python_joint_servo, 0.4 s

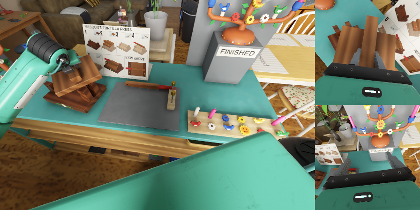R joints 64 99 -12 133 -97 87 54, 413 -464 476, 83 -21 -51, -28 -96 -5, 110. L joints 64 35 -51 105 -146 98 64, 708 220 208, 66 14 -74, 28 -96 7, 40. Torso joints 617. Base. Camera 126 -23 560, 58 -18 -80, -29 -96 0
right.servo_j([1.113, 1.731, -0.216, 2.330, -1.699, 1.518, 0.942])
right.gripper.move(0.110)
left.servo_j([1.119, 0.611, -0.889, 1.835, -2.555, 1.704, 1.114])
left.gripper.move(0.040)
torso.move(0.617)
base.move(0.000, 0.000, 0.000)

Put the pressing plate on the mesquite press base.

right.servo_j([1.115, 1.732, -0.216, 2.330, -1.697, 1.518, 0.941])
left.servo_j([1.276, 0.648, -1.087, 1.729, -2.514, 1.742, 1.413])
left.gripper.move(0.030)
